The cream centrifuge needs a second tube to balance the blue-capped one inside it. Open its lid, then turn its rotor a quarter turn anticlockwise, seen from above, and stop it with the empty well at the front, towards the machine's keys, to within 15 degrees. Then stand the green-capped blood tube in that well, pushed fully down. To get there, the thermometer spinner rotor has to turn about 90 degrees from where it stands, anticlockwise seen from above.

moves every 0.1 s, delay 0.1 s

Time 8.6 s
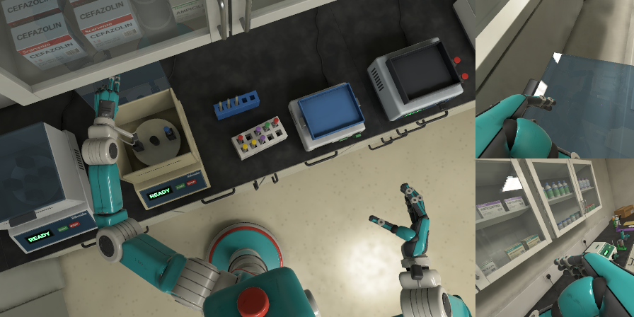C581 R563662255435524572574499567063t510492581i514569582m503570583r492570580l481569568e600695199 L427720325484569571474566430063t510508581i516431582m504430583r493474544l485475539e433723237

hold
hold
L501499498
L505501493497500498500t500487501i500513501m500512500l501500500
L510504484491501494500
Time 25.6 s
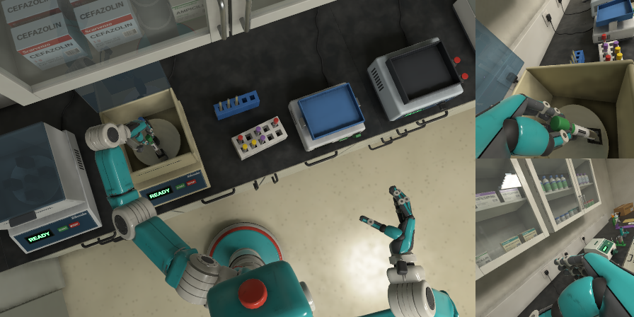C581 R563674255435524572574499567063t510492581i514569582m503570583r492570580l481569568e600707198 L440755303524592469465478409009t509477583i514458584m503460583r494474544l486474539e439731249

L500501500
L500500500501500500500
L502498497505500502500
L505497492510501505500
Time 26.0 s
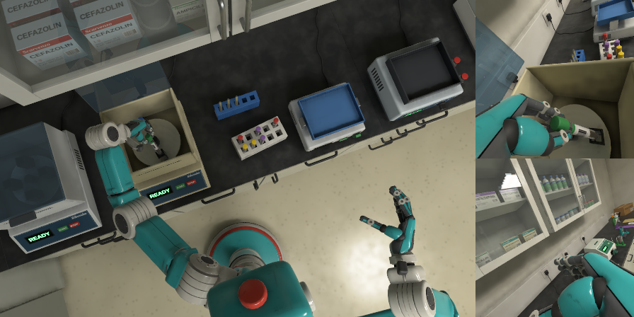C581 R563674255435524572574499567063t510492581i514569582m503570583r492570580l481569568e600707198 L439756303524592470466479409009t509477583i514458584m503460583r494474544l486474539e439731250

L507497487514501507500
L507497485515500508500
L506499486513500507500
L506501488511500506500
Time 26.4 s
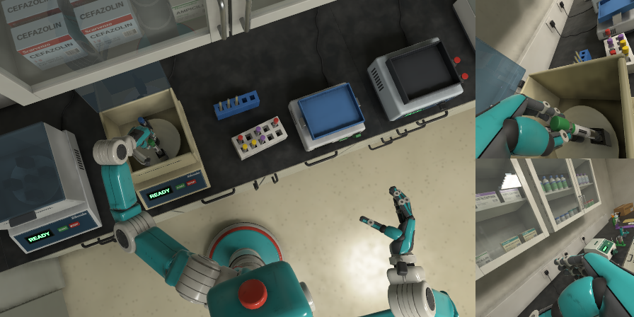C581 R563674255435524572574499567063t510492581i514569582m503570583r492570580l481569568e600707198 L441755299514598488466493406009t509477583i514458584m503460583r494474544l486474539e438739241

hold
hold
L500499498
hold
hold
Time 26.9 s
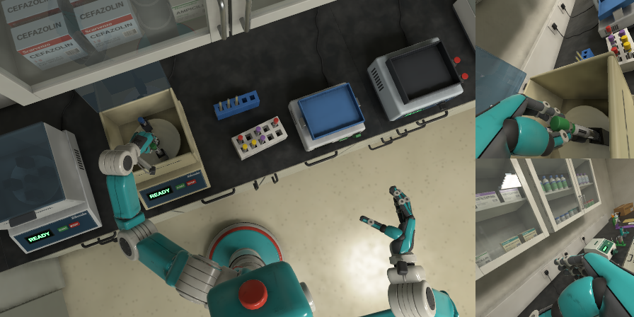C581 R563674255435524572574499567063t510492581i514569582m503570583r492570580l481569568e600707198 L442756297511599495466499406009t509477583i514458584m503460583r494474544l486474539e438743236

L502505495504501503500
L503512493506500504500
L502517493505500503500
L499518496
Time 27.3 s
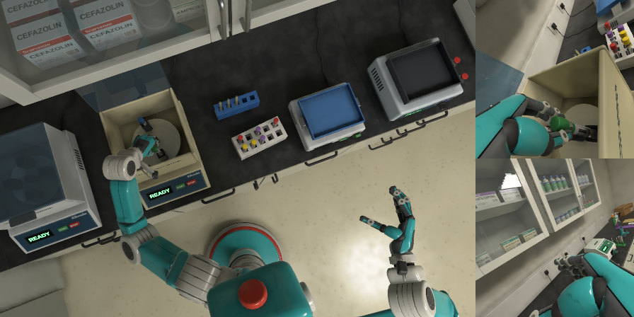C581 R563674255435524572574499567063t510492581i514569582m503570583r492570580l481569568e600707198 L443759296507600500466502406009t509477583i514458584m503460583r494474544l486474539e439746233

L497517497
L496516497
L497513497
L499511498
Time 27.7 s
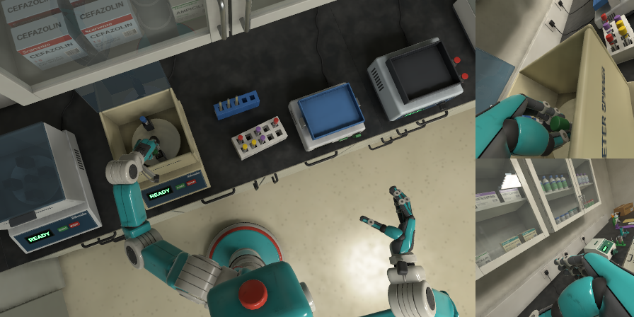C581 R563674255435524572574499567063t510492581i514569582m503570583r492570580l481569568e600707198 L442766295506600501466503406009t509477583i514458584m503460583r494474544l486474539e441749230

L500506498
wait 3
Lt500499500i500502500
Lt500499500i500499500
Lt500502500i500498500m500498500
Lt500504499i499496499m500495500
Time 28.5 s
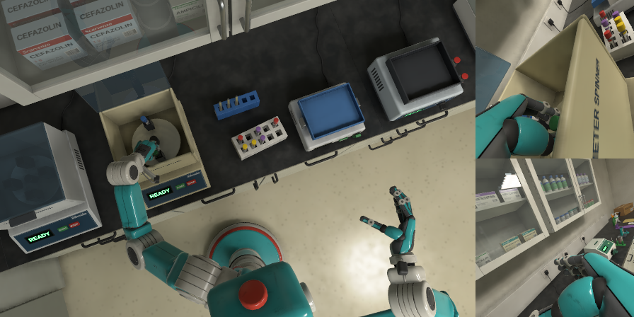C581 R563674255435524572574499567063t510492581i514569582m503570583r492570580l481569568e600707198 L441769295506600501466503406010t509478583i514457584m503460583r494474544l486474539e442750230

Lt500511499i499491499m500488500
Lt501509500i501494499m501491500
Lt501506500i502497499m501496500
hold
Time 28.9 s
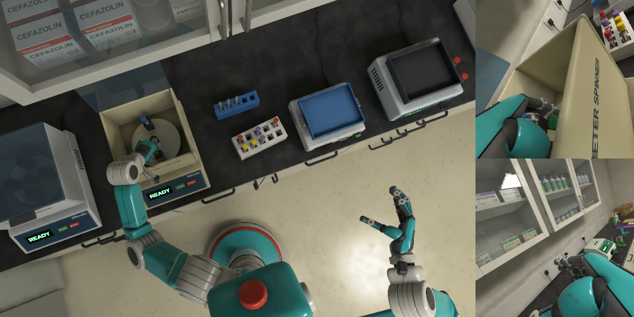C581 R563674255435524572574499567063t510492581i514569582m503570583r492570580l481569568e600707198 L441769295507600501466503406027t509487582i514450583m503450583r494474544l486474539e442750230

L500493499i501501500
L500481499
L501469498501500500500
L501461497504499500500m501500500
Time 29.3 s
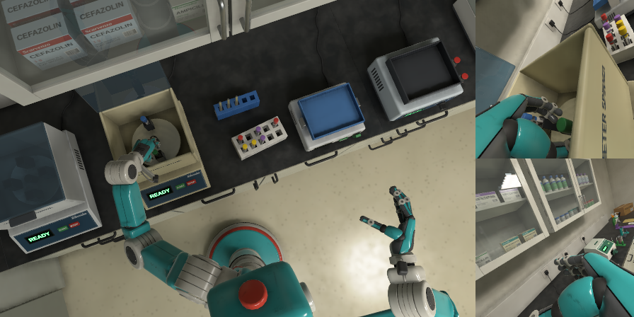C581 R563674255435524572574499567063t510492581i514569582m503570583r492570580l481569568e600707198 L441764295507600501466503406027t510487582i515450583m504451583r494474544l486474539e441749230

L502458494510496499500
L504459490517494497500
L504463487522492497500
L504468487523492497500
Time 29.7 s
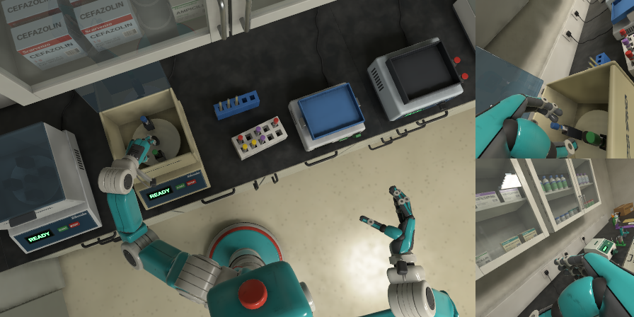C581 R563674255435524572574499567063t510492581i514569582m503570583r492570580l481569568e600707198 L442747293509598519472520406027t510487582i515451583m504451583r494474544l486474539e440748230

L504474489520493497500
L503482492515495497500
L502489495509497498500
L501495497504498499500
